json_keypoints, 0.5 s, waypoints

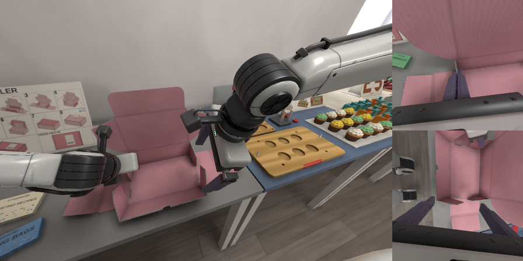R 378 -117 145, 34 16 -93, 94 -16 32, 128. L 524 120 53, 67 -2 -74, -2 -100 0, 2. Base. Camera 152 -26 440, 77 -24 -60, -29 -96 0
{"right": {"points": [336.9, -136.4, 256.2, 308.4, -105.2, 121.7, 446.9, -128.5, 168.4]}, "left": {"points": [443.0, 122.4, 142.4, 523.4, 109.5, 53.5, 523.8, 131.5, 53.4]}, "base": [0.0, 0.0, 0.000]}

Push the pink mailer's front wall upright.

{"right": {"points": [334.2, -137.9, 181.4, 305.4, -105.7, 47.2, 443.9, -130.2, 93.2]}, "left": {"points": [438.2, 123.0, 128.7, 518.1, 111.0, 39.3, 518.6, 131.0, 39.3]}}
